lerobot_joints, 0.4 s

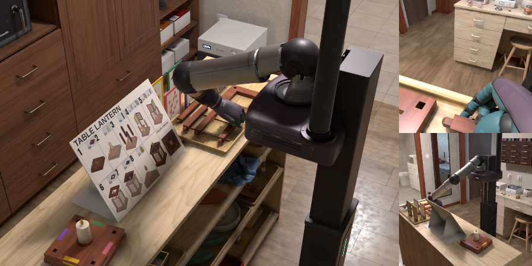R joints -6 112 -58 62 -139 -59 -21, 388 -336 882, 0 -51 -86, -100 0 0, 9, tips 15 28 125, 15 62 126, 6 43 74, -10 40 66, -21 39 60. Torso joints 981. Base. Camera -353 1294 2148, 39 -70 -60, -87 -49 0
{"j1.pos": -6.1, "j2.pos": 111.9, "j3.pos": -58.1, "j4.pos": 62.4, "j5.pos": -139.1, "j6.pos": -59.4, "j7.pos": -20.7, "grip.pos": 10, "thumb_x.pos": 15.0, "thumb_y.pos": 28.3, "thumb_z.pos": 124.6, "index_x.pos": 15.3, "index_y.pos": 62.0, "index_z.pos": 126.1, "middle_x.pos": 6.1, "middle_y.pos": 43.2, "middle_z.pos": 73.8, "ring_x.pos": -9.7, "ring_y.pos": 40.0, "ring_z.pos": 65.8, "little_x.pos": -21.2, "little_y.pos": 39.1, "little_z.pos": 59.6, "t1.pos": 980.8, "forward.pos": 0.0, "left.pos": 0.0, "turn_left.pos": 0.0}

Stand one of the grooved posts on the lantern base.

{"j1.pos": -8.7, "j2.pos": 107.8, "j3.pos": -58.2, "j4.pos": 68.6, "j5.pos": -139.1, "j6.pos": -59.0, "j7.pos": -23.8, "grip.pos": 0, "thumb_x.pos": 15.5, "thumb_y.pos": 35.2, "thumb_z.pos": 123.5, "index_x.pos": 16.4, "index_y.pos": 55.8, "index_z.pos": 124.8, "middle_x.pos": 6.2, "middle_y.pos": 43.3, "middle_z.pos": 69.9, "ring_x.pos": -9.7, "ring_y.pos": 40.0, "ring_z.pos": 62.0, "little_x.pos": -21.2, "little_y.pos": 39.1, "little_z.pos": 56.2, "t1.pos": 980.8, "forward.pos": -0.2, "left.pos": 0.0, "turn_left.pos": 0.0}
